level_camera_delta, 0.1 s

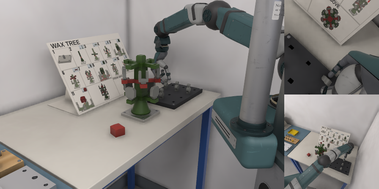R 113 359 1214, 49 80 -35, -65 60 47, 15, tips 15 26 124, 15 68 126, 6 43 74. Base. Camera 1220, 0 34 94, 100 -1 0

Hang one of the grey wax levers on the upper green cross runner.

R501500500500500500493t500504500i500494500m500500499 B500500500
